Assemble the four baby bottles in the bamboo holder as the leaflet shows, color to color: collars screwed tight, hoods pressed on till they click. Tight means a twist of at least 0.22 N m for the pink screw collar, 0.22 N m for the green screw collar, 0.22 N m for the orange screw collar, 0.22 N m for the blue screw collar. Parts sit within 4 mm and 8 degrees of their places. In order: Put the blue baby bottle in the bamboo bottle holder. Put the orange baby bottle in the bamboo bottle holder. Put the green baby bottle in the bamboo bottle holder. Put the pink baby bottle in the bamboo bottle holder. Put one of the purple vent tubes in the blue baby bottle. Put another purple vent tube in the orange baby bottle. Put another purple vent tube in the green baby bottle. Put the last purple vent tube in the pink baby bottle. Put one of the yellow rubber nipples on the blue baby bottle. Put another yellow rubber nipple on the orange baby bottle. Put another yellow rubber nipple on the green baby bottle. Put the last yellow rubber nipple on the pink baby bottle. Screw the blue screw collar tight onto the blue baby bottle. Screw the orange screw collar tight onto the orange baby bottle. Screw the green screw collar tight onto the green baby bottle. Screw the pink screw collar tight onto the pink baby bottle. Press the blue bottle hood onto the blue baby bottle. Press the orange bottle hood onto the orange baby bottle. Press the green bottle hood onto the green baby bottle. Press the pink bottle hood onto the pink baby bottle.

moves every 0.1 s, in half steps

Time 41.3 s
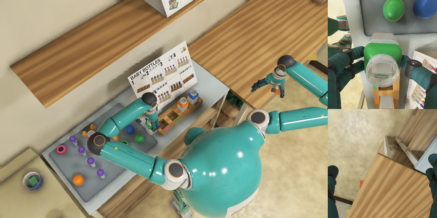C560 R640794444500600500404501529126t500425646i512574647m488574647e690747390 L493823415500600500440500580045t500531645i512470646m488469647e442758360

L590496589502492499500
L586496586500490500500
L585498585500490500500
L571508569501494497500
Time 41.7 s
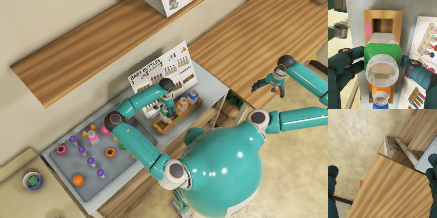C560 R640794444500600500404501529126t500425646i512574647m488574647e690747390 L513822434499600499434500575045t500531645i512470646m488469647e457759384

L554516553502496499500
L530526532502496499500
L512528514
L502520504
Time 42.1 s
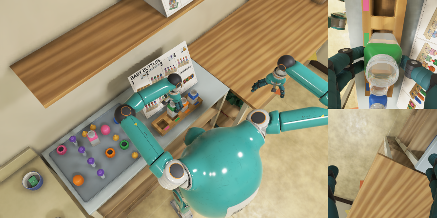C560 R640794444500600500404500529126t500425646i512574647m488574647e690747390 L520827442500600500432500573045t500531645i512470646m488469647e464762392

hold
hold
hold
L500512500
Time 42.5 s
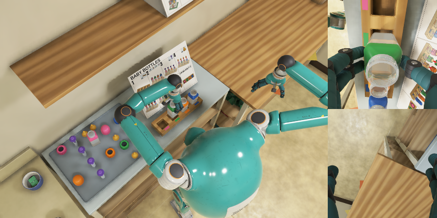C560 R640794444500600500404500529126t500425646i512574647m488574647e690747390 L521828442500600500432500573045t500531645i512470646m488469647e464763392

L500524500
L501536497
L501540497
L500538500
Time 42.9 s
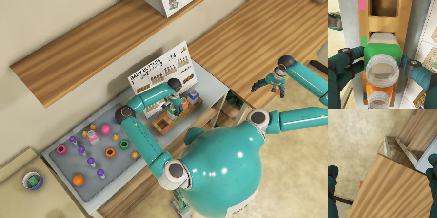C560 R640794444500600500404500529126t500425646i512574647m488574647e690747390 L521836442500600500432500574045t500531645i512470646m488469646e464767393

L498530501
L498522501
L500516500501498502500
hold
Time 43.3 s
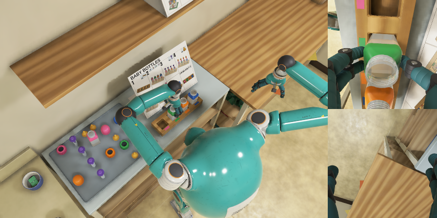C560 R640794444500600500404500529126t500425646i512574647m488574647e690747389 L521840442500600500432500573044t500531645i512469646m488469646e464769394

hold
L496508500
hold
Lt500488497i500510498m500510498
L496502500t500496500i500503500m500503500
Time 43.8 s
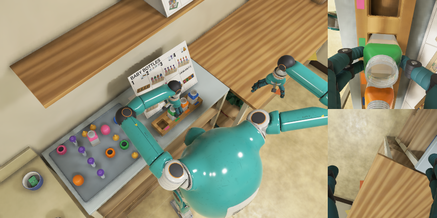C560 R640794444500600500404500529126t500425646i512574647m488574647e690747390 L521840442500600501432500573045t500531645i512469646m488469646e464769394

L497498499t500501500i500499500m500499500e502492499
L498498501t500502500i500498500m500498500e502492499
Lt500503500i500497500m500497500e500496500
Lt500504500i500497500m500497500
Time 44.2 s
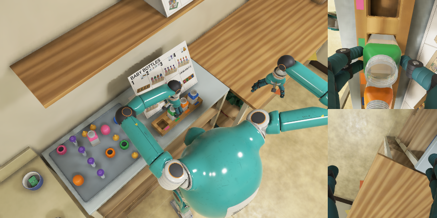C560 R640794444500600500404500529126t500425646i512574647m488574647e690747390 L521840442500600500432500573050t500534645i512466647m488466647e464768394

Li500497500m500497500
Li500498500m500498500
Lt500502500
L500498500
L500484500
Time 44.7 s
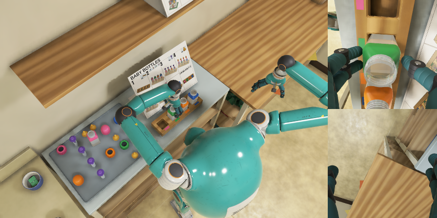C560 R640794444500600500404500529126t500425646i512574647m488574647e690747389 L521839442500600500432500573056t500537645i512464646m488464647e464768394

L500464500
L497440499
L494424496499502498500t500503500i500497500m500497500
L475438490
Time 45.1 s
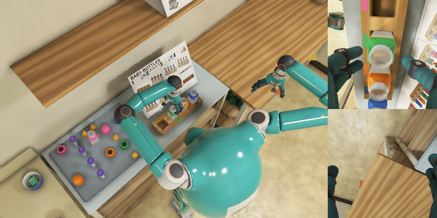C560 R640794444500600500404500529126t500425646i512574647m488574647e690747389 L520827441500600500432500573057t500538645i512464646m488463647e463762392

L452464484500502500500
L422484474500502500500
L400498466500504500500
L385504459500504500500
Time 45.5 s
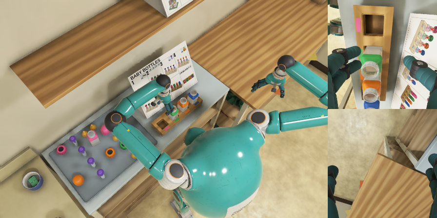C560 R640794444500600500404500529126t500425646i512574647m488574647e690747390 L504822436500600500433500575061t500540645i512461646m488461647e453760380

L383504459498504501500
L383504459499504503500e452498414
L384504458501504502500e461498414
L384504458500504500500e467502418
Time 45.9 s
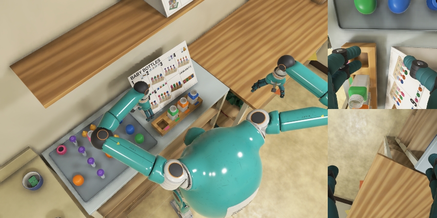C560 R640794444500600500404500529126t500425646i512574647m488574647e690747389 L482823429500600500436500576061t500540645i512461646m488461647e442760361

L380504458500504500500
L383506459498504501500
L383502459499504503500
L384504458501506502500
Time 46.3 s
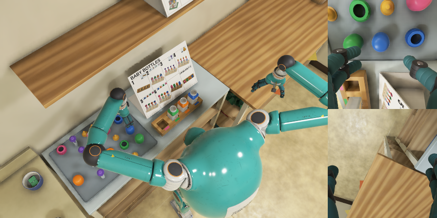C560 R640794444500600500404500529126t500425646i512574647m488574647e690747389 L452824419500600500438500579061t500540645i512461646m488461647e437762345

L384504458
L384504458500504500500
L385504459500504500500
L398504462500504500500e499500480
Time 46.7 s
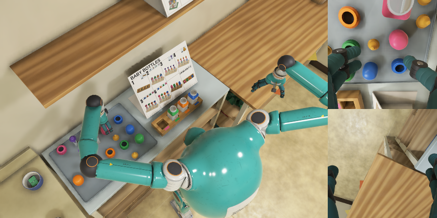C560 R640794444500600500404500529126t500425646i512574647m488574647e690747389 L427825410501600500441500581061t500540645i512461646m488461647e435763335

L412506468499504503500
L440510479
L464516487
L483510493
